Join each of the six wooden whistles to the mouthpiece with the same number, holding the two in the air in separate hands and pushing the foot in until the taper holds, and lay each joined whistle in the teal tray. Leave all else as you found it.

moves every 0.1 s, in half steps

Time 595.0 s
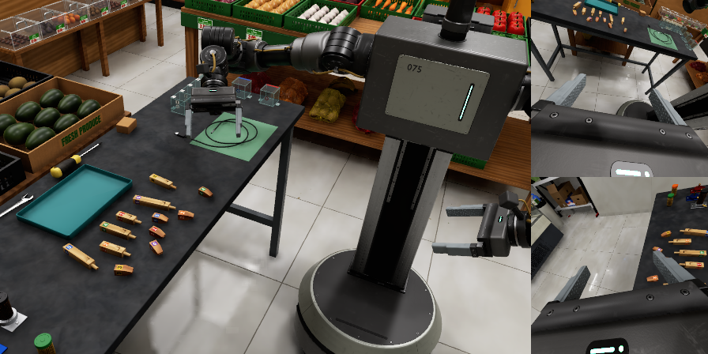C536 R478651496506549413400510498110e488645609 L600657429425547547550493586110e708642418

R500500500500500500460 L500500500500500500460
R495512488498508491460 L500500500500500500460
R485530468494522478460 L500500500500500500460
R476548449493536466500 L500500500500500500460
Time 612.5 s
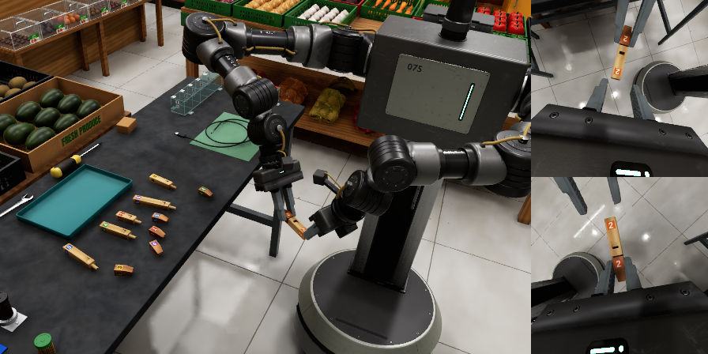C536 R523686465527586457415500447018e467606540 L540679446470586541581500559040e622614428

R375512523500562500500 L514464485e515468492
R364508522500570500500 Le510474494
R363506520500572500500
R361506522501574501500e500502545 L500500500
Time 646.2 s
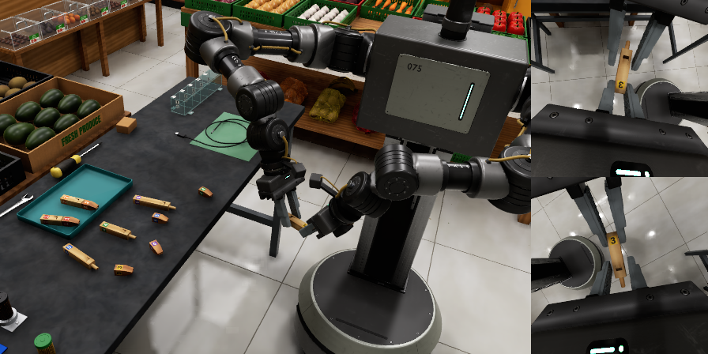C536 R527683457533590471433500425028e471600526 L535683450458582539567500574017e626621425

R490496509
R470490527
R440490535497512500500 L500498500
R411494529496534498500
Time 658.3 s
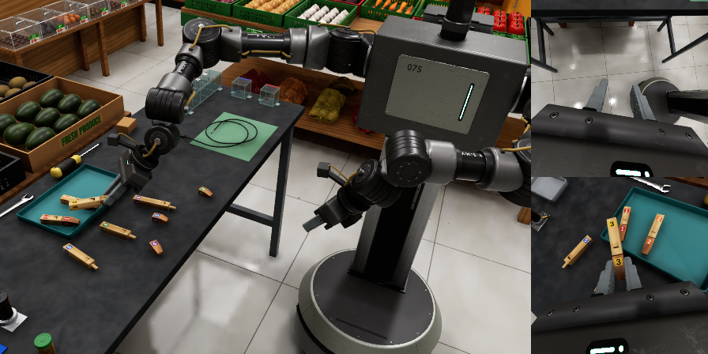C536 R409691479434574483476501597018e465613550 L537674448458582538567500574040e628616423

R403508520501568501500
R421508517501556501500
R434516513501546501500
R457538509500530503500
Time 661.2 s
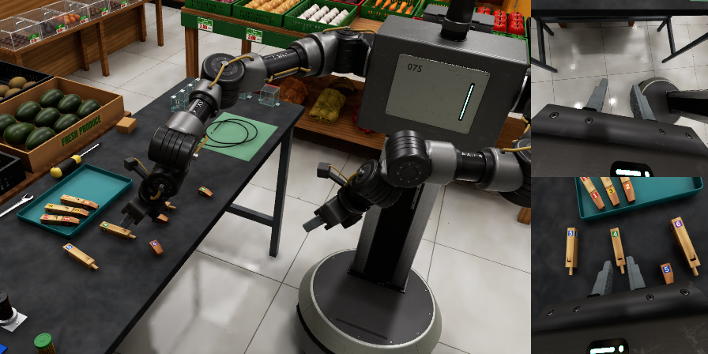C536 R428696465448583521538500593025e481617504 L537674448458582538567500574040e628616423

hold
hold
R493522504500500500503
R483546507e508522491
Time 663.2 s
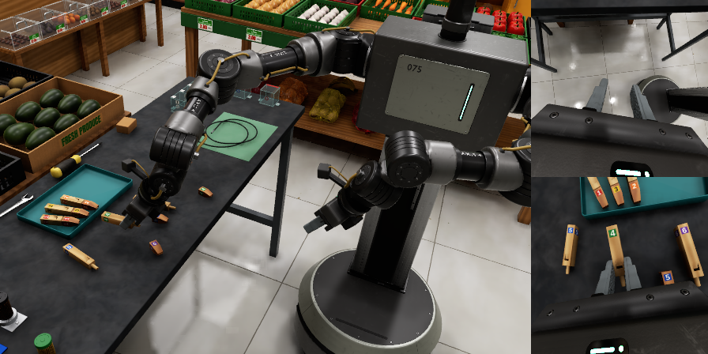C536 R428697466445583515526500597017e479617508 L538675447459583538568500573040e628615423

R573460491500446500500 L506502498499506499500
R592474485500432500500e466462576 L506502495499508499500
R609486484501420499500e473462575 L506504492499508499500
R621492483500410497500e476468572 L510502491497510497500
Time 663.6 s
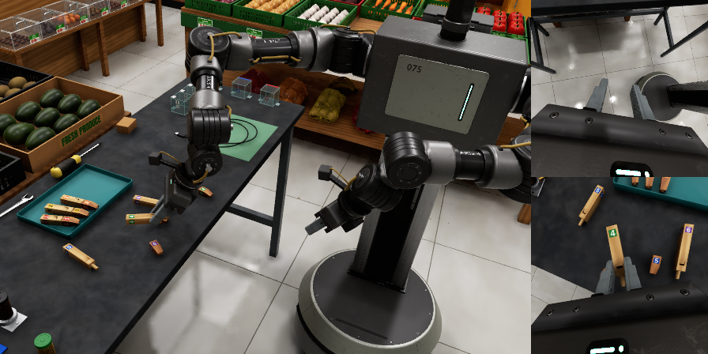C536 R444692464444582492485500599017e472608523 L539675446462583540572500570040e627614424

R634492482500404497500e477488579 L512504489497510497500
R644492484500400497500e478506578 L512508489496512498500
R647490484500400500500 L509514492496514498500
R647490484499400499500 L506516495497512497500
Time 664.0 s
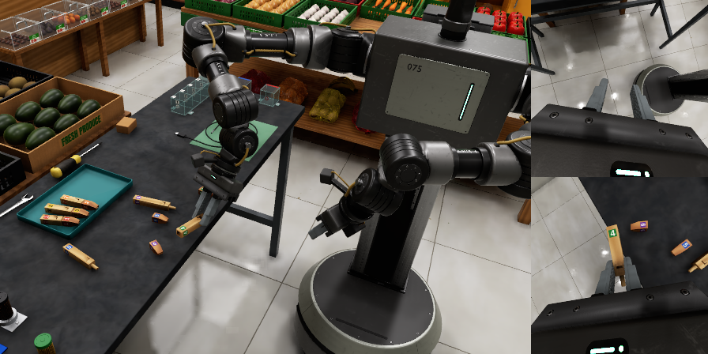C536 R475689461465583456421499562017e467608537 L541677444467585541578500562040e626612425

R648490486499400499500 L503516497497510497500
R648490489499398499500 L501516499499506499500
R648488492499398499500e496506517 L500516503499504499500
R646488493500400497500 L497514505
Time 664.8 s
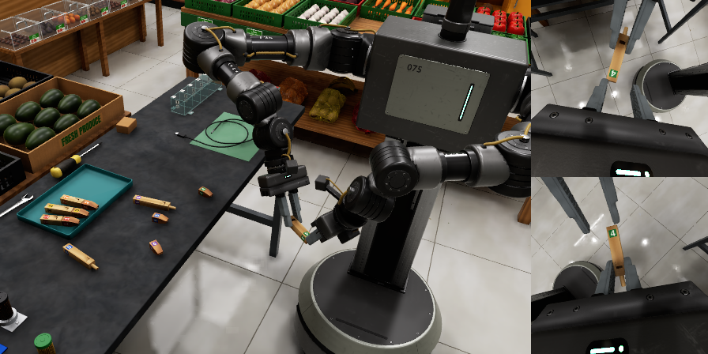C536 R531684457531583453417500445017e468610534 L541682445470586541581500559040e622614427

R555482462501482499500 L500504503
R526488475500494500500
hold
hold
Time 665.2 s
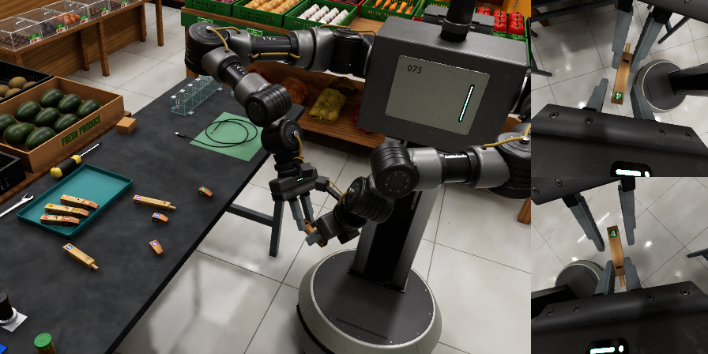C536 R536682452533583455419500441017e470607526 L541683445470586542581500559040e622614427

hold
hold
L501502499
R501500499 L501502499
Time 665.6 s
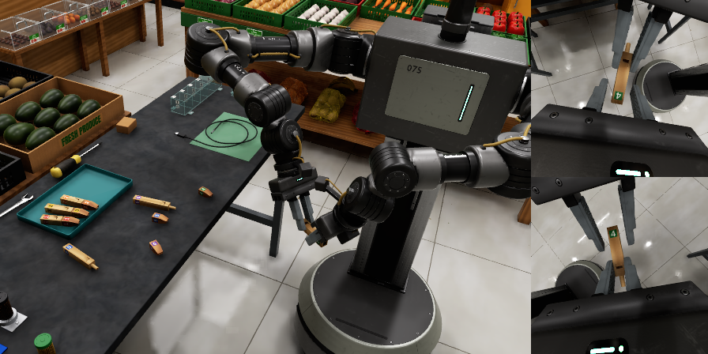C536 R535682452533583454419500441017e470607526 L541683445470586542581500559040e622614427

hold
hold
L500500500500500500460
hold
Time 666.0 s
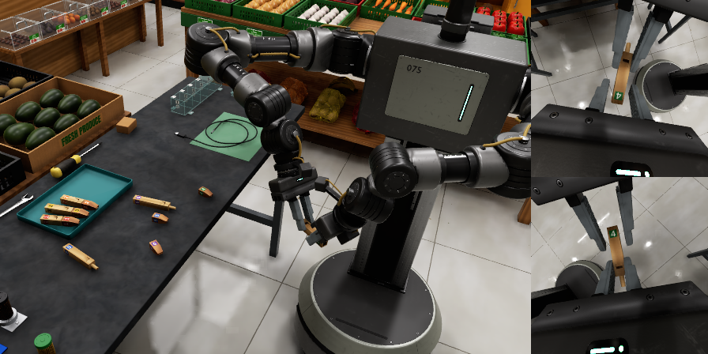C536 R535682452533583454419500441017e470607526 L540683445470586541581500559035e622615427

hold
hold
hold
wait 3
R500500500500500500511
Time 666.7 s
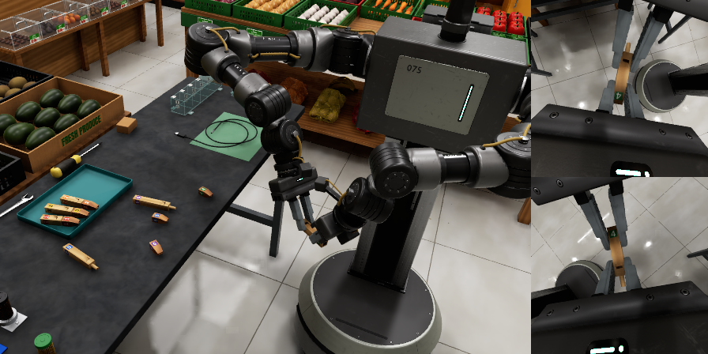C536 R535682452533583454419500441017e470607526 L540683445470586542581500559017e622615427

hold
hold
hold
R495498507
R481492527
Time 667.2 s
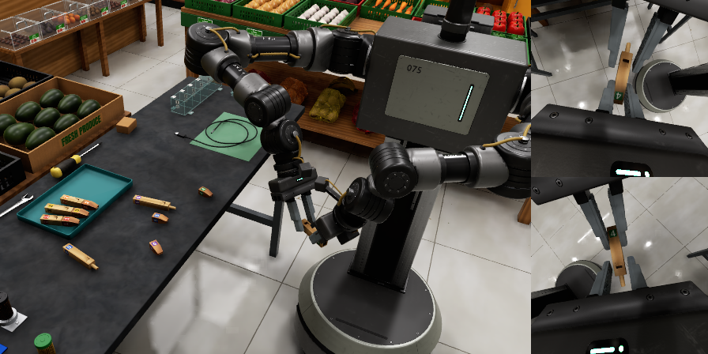C536 R535682453533583454419500441028e470607527 L540683445470586542581500559017e622615427

R463488549500506500500
R441490569501528499500 L501498501
R428498575504552499500
R424508568506574500500e492494566
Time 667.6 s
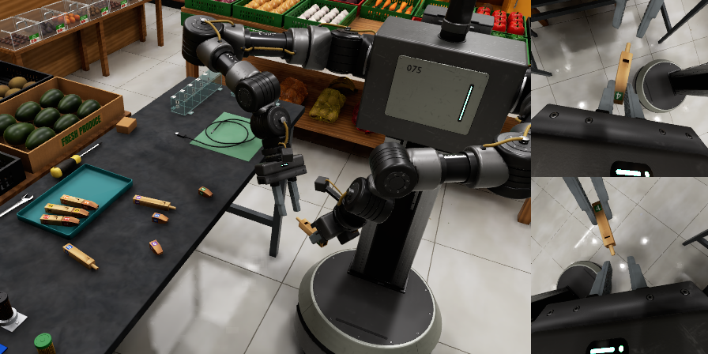C536 R524681465525583450410501457028e466608543 L541683445470586541581500559017e622614427

R427518557507588499500
R431520548507596499500
R435520547507592499500
R447514539506576500500e512460436
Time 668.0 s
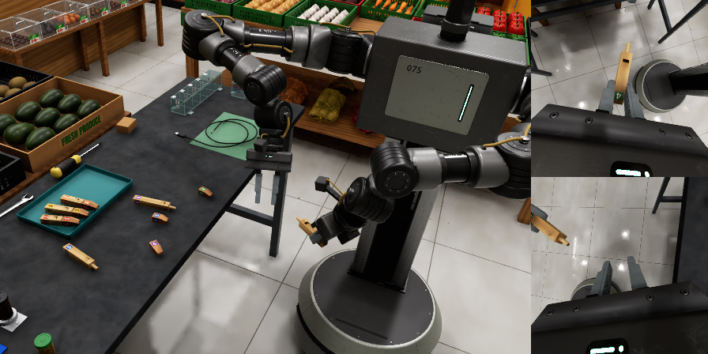C536 R511684475497585448401503511028e466605545 L541683445470586541581500559017e622615427

R460512530506558500500e520432429
R464510526504550502500e530404422
R459512532504554502500e537410419
R448512544504570499500e534452424
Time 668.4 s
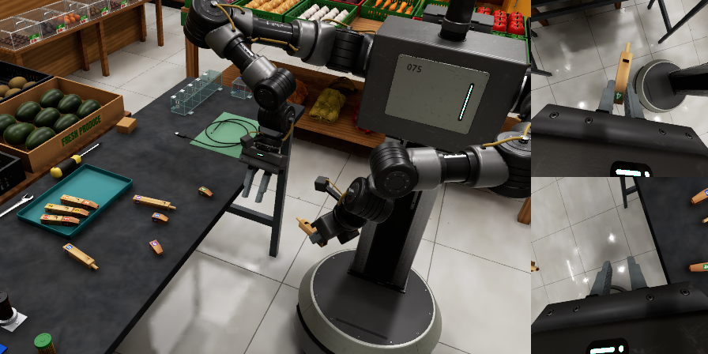C536 R503687481477587456414503550028e472590531 L541683445470586542581500559017e622614427

R437518556504586496500e529482431
R434520561504594496500e523492445
R435520563504598496500e516492461
R438520563504600496500e505496485
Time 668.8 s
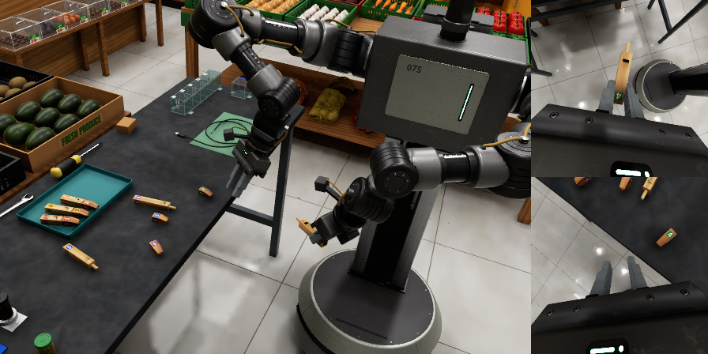C536 R490690492459588477456503590028e476588521 L541683445470586541581500559017e622614427

R440520565503600495500e497502508
R442520565503598495500e484512530
R447520561502592493500
R457516551502578493500
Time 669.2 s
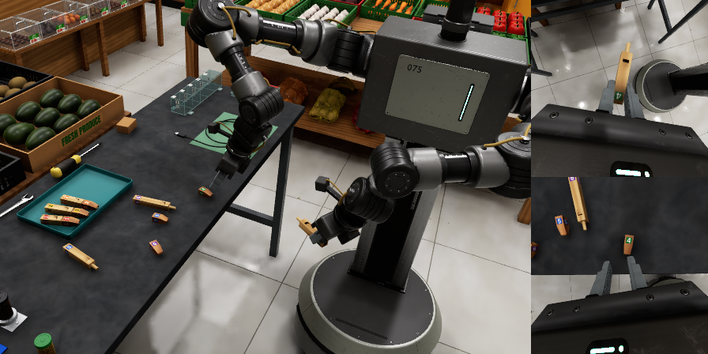C536 R477695506460591512532501595028e473590527 L541683445470586541581500559017e622614427

R469512538502558496500
R483504520501532499500
hold
hold
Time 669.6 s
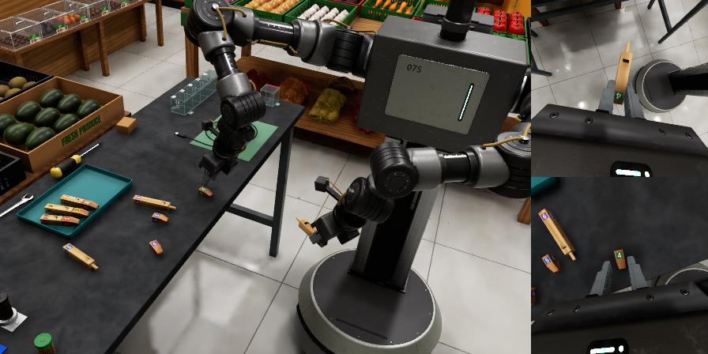C536 R472696511466591523556500583028e471592531 L541683445470586541581500559017e622614427

hold
R500504500
R496524504
R490544506 L500500500
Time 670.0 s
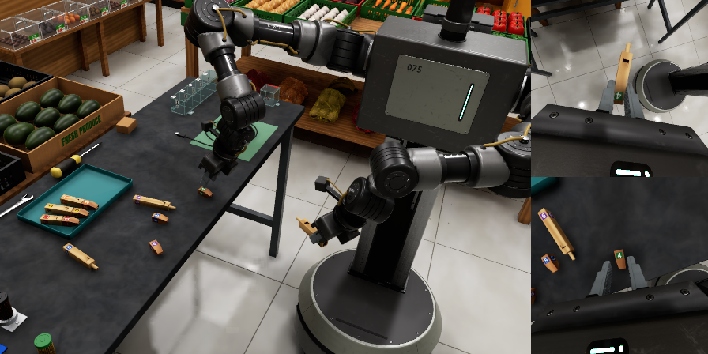C536 R472697511466591523556500583028e471593531 L541683445470586541581500559017e622614427

R487556509e488550505
R488552508e488554511
R493534507e491536511
hold
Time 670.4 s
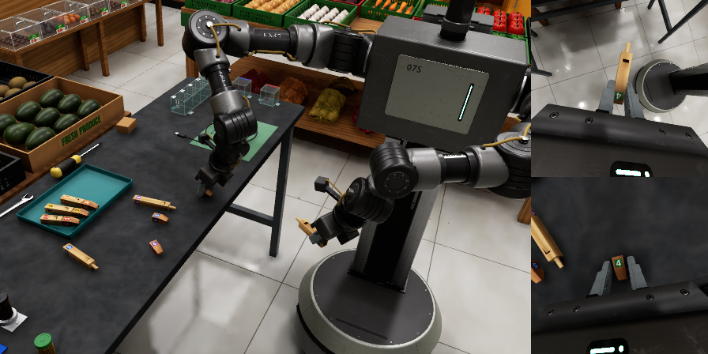C536 R470708513466591523556499583028e469602532 L540683445470586541581500559017e622614427

hold
hold
hold
R499500501500500500472
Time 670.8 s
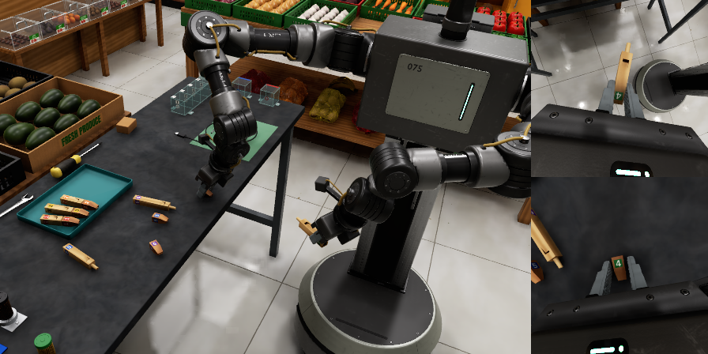C536 R470708513466591523556500583028e469602532 L541683445470586541581500559017e622614427

hold
hold
hold
hold
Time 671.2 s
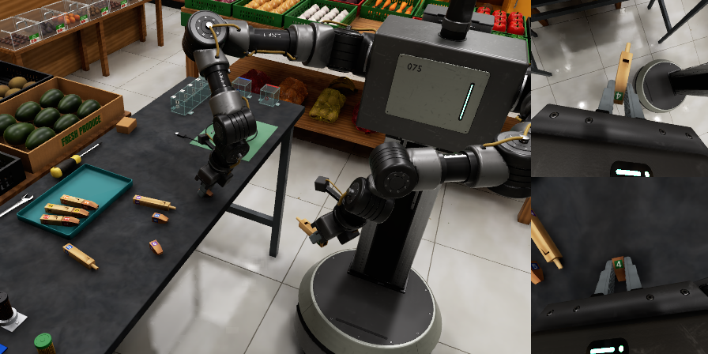C536 R470708513466591523556500583018e469602532 L541683445470586541581500559017e622614427

hold
R501484499
R501456499
R510434491500484500500
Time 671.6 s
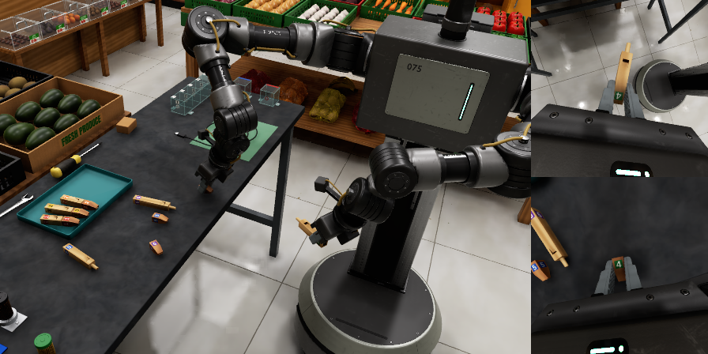C536 R470702513466591522555500584018e469600533 L540683445470586542581500559017e622614427

R526426475500456500500
R542440457501430501500
R553462445501412501500e511470477
R557480441500404500500e510484481
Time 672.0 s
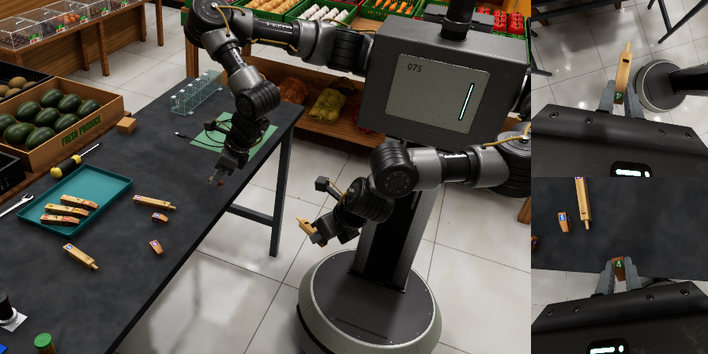C536 R479692504459591503507500600018e471593532 L541683445470586541581500559017e622614427

R559486440500400500500e503494495
R562486440499400499500e498504510
R564486443499402499500e491510526
R569486442499400499500e488518538
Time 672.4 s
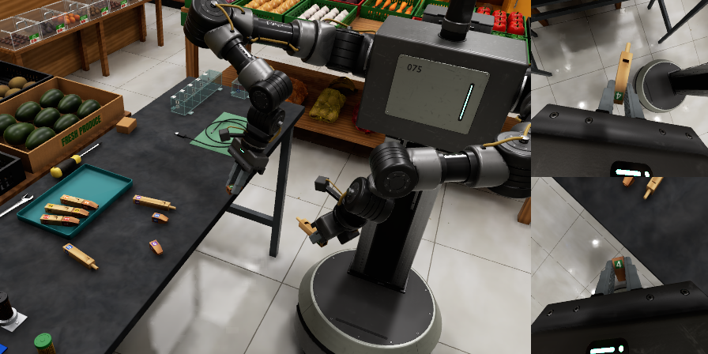C536 R492689492467591476440499580018e471592533 L541683445470586541581500559017e622614427

R570486440499400499500e483534550
R570486443499402499500e481544554
R568486444499400499500
R568486447499400499500
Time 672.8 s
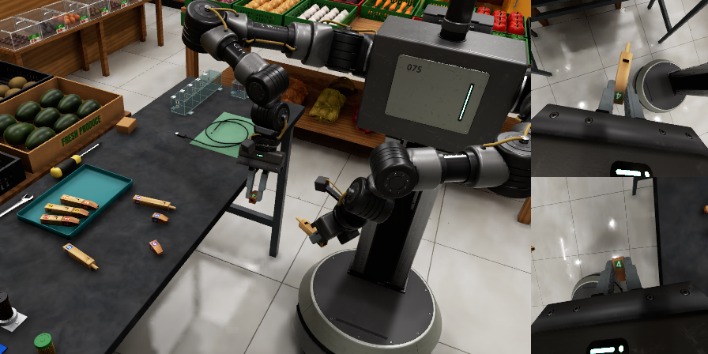C536 R506686481490591461403499523018e468599541 L541683445470586541581500559017e622614427

R570484449499400499500 L501500499
R571484450499400499500e500506494
R572484449499400499500e504496472
R567488449500418497500e510492448
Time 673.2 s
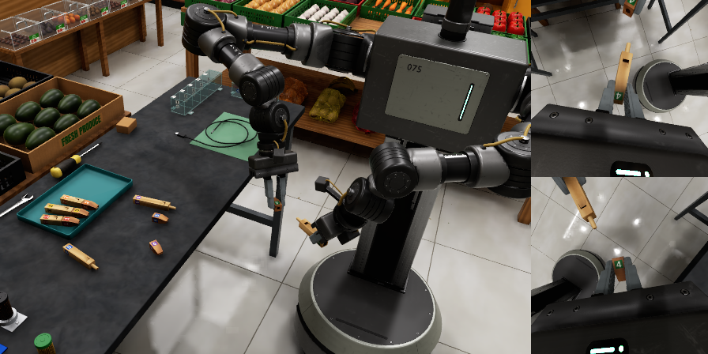C536 R520683471518591463411499455018e468600540 L541683445470586541581500559017e622614427

R558492445500448497500
R541496456500476497500
R521498476500492500500
hold
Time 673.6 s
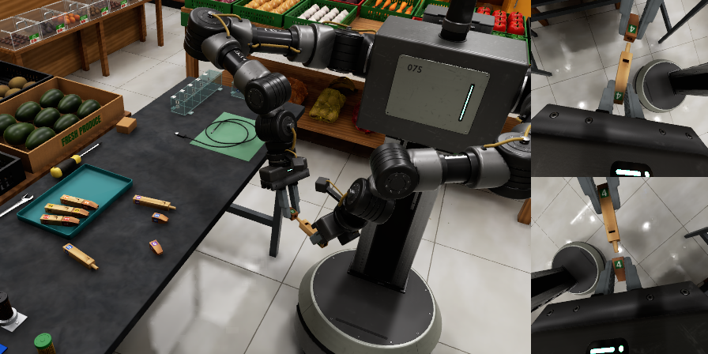C536 R527683463524591467420500441018e470599529 L541683445470586542581500559017e622614427

hold
hold
hold
hold
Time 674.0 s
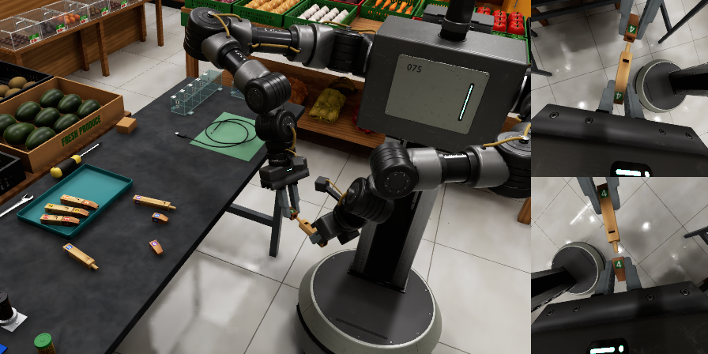C536 R527683464524591467419500441018e471599529 L541683445470586541581500559017e622614427

R501500499500502500500 L500500503
R504498496 L497500505
R507498493 L494500511
R509500489 L492500512
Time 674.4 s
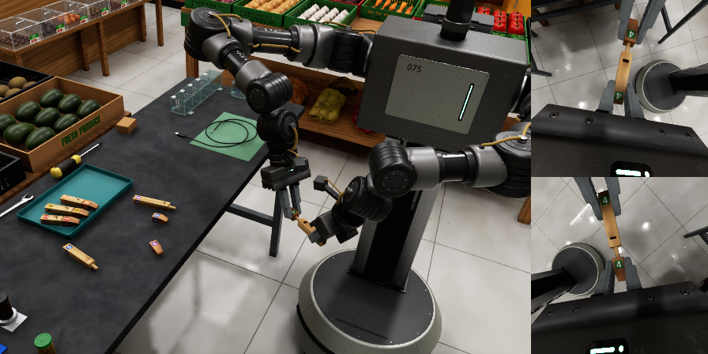C536 R528683463524591467419500442018e471599528 L540683446470586541581500559017e622614428

R511500485 L491500514
R512500484499500499500 L488500516501500501500
R511500485497500497500 L489500518503500503500
R511498485495500497500 L489498518
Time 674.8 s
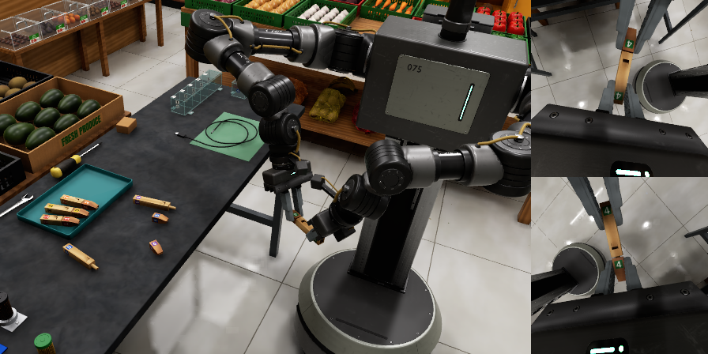C536 R529683461524592468419501442018e472599525 L539684447470586541580500560017e621615429

R508496491 L492498512
R507496493496500498500 L495496510503502503500
R501496499499500499500 L498496504501502501500
R498496504500500500500 L501496499
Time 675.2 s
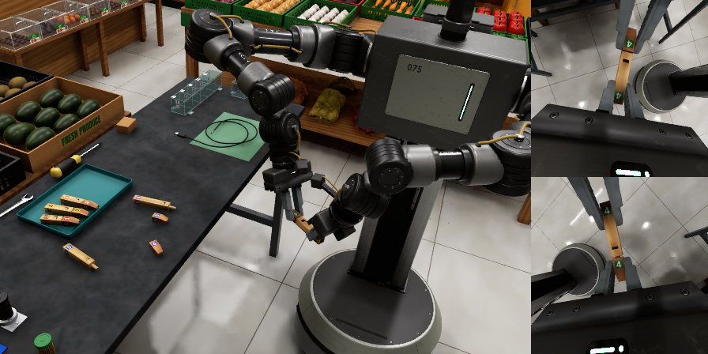C536 R529683461524591467419500442018e472599525 L539683447470586541581500559017e621614429

L503498497
L504500496500500500500
hold
hold
hold
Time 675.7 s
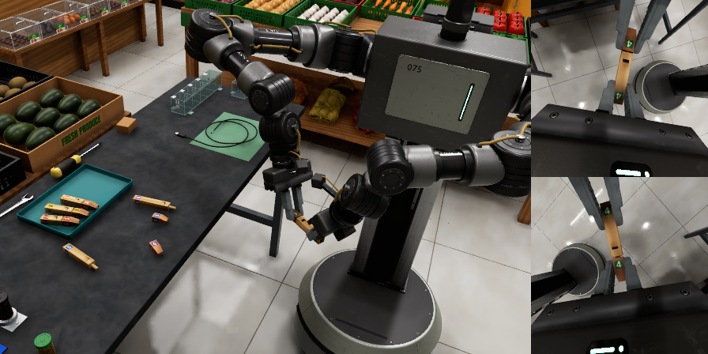C536 R529682461524591467419500442018e472599525 L539683448470586541581500559017e621614428

L503500497499500499523
hold
R497500503
hold
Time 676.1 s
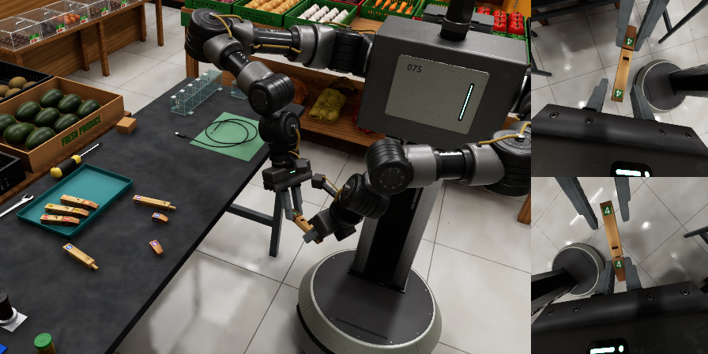C536 R529683462523592467419500442018e472599526 L539683447471586541581500559040e621614429

hold
hold
R491508508500502500500 L503490495
R475524523500508500500 L509474486
R440528532500524500500 L512460481
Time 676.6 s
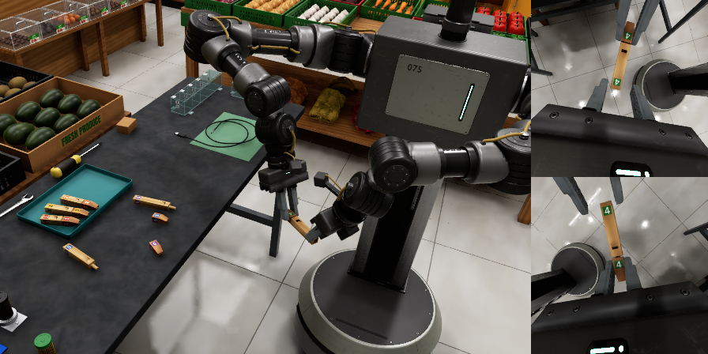C536 R525686464522592467416500445018e470600528 L541680445471586541581500559040e622612428

R399518534500550500500e476514588 L515454481
R370510535500570500500e482508594 L512464487
R362506535500580500500 L507482493
R361506533499582501500 L501494499
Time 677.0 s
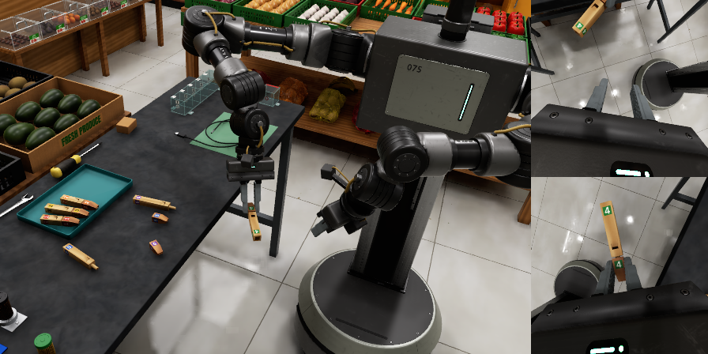C536 R499688471505591460400501491018e466604546 L542674443471586541581500559040e624608426

R359506534500582503500
R358504536501582501500
R359504537500580500500e501500537
R359504537499580501500
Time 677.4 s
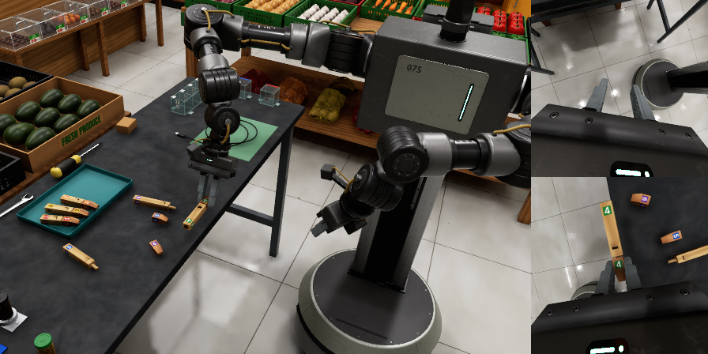C536 R474689477485592463408501539018e466606558 L542674443471586541581500559040e624608426

R362504537500578503500
R360504539501580501500
R363504539501578501500
R362504540501580501500
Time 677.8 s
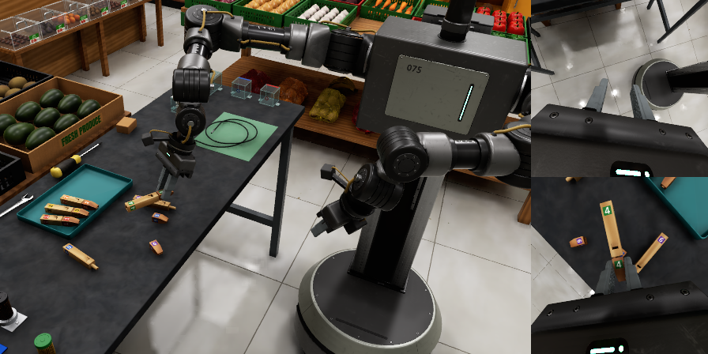C536 R443690486466592479448501585018e466607559 L542674443471586541581500559040e624608426

R366504542501580501500e500492455
R367502540500582503500
R367502540500582503500
R379506538500576503500
